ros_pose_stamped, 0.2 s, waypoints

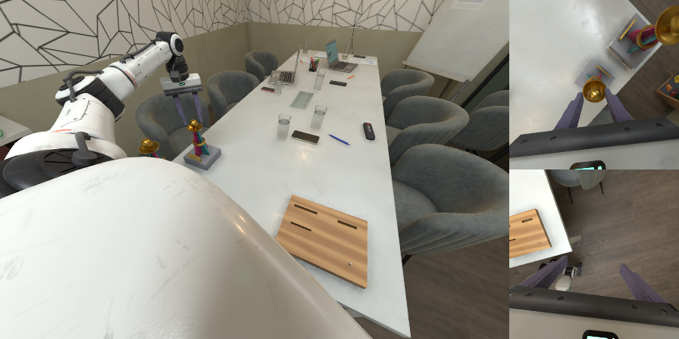R 465 -344 342, 0 0 -100, 0 -100 0, 128. L 354 706 221, 1 1 -100, -94 34 0, 52. Base. Head 48 47. Camera 123 60 596, 46 51 -73, 75 -67 0
right_pose: {position: {x: 0.4650, y: -0.3444, z: 0.3425}, orientation: {x: -1.000, y: 0.001, z: 0.000, w: 0.000}}
right_gripper: {position: 0.1280}
left_pose: {position: {x: 0.3542, y: 0.7058, z: 0.2207}, orientation: {x: -0.576, y: 0.818, z: 0.000, w: 0.004}}
left_gripper: {position: 0.0524}
base: {forward: 0.0000, left: 0.0000, turn_left: 0.000}
head: {pan: 0.842, tilt: 0.817}

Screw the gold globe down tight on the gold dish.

right_pose: {position: {x: 0.4649, y: -0.3446, z: 0.3425}, orientation: {x: -1.000, y: 0.001, z: 0.000, w: 0.000}}
left_pose: {position: {x: 0.3539, y: 0.6980, z: 0.2527}, orientation: {x: -0.576, y: 0.817, z: 0.000, w: 0.004}}
